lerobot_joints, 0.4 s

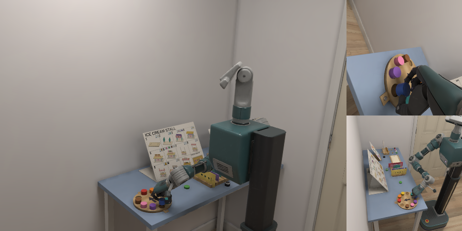R joints 47 7 -94 107 6 -96 63, 382 136 36, 13 -27 -95, 89 45 0, 16, tips 17 25 107, 18 67 108, 7 45 63, -10 43 56, -22 42 51. Torso joints 751. Base. Camera -730 1030 910, 73 -62 -28, -64 -77 4
{"j1.pos": 46.5, "j2.pos": 7.4, "j3.pos": -93.5, "j4.pos": 107.3, "j5.pos": 5.5, "j6.pos": -96.4, "j7.pos": 62.9, "grip.pos": 16, "thumb_x.pos": 17.3, "thumb_y.pos": 24.9, "thumb_z.pos": 106.8, "index_x.pos": 17.8, "index_y.pos": 66.6, "index_z.pos": 108.0, "middle_x.pos": 6.6, "middle_y.pos": 44.8, "middle_z.pos": 62.7, "ring_x.pos": -10.1, "ring_y.pos": 43.1, "ring_z.pos": 55.5, "little_x.pos": -22.0, "little_y.pos": 41.7, "little_z.pos": 50.5, "t1.pos": 750.9, "forward.pos": 0.0, "left.pos": 0.0, "turn_left.pos": 0.0}

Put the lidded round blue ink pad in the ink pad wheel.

{"j1.pos": 45.0, "j2.pos": 7.4, "j3.pos": -94.6, "j4.pos": 104.7, "j5.pos": 3.8, "j6.pos": -93.7, "j7.pos": 63.6, "grip.pos": 1, "thumb_x.pos": 17.5, "thumb_y.pos": 30.9, "thumb_z.pos": 104.4, "index_x.pos": 19.2, "index_y.pos": 57.7, "index_z.pos": 104.3, "middle_x.pos": 6.6, "middle_y.pos": 44.8, "middle_z.pos": 62.7, "ring_x.pos": -10.3, "ring_y.pos": 43.4, "ring_z.pos": 55.3, "little_x.pos": -21.6, "little_y.pos": 41.7, "little_z.pos": 50.5, "t1.pos": 750.9, "forward.pos": 0.2, "left.pos": 0.0, "turn_left.pos": 0.0}
